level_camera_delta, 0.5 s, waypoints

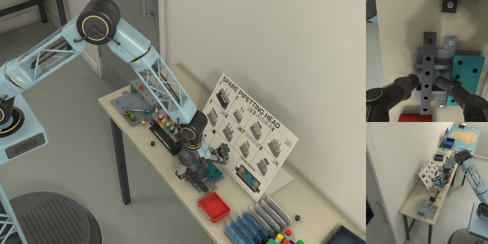R 46 1474 1130, 3 100 2, 81 -4 58, 28, tips 0 -27 176, 30 124 157, 0 25 178, -30 125 157. Base. Camera 1509, 0 72 69, 100 0 0

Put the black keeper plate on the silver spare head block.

R500507501500500500491t500508501m500492500
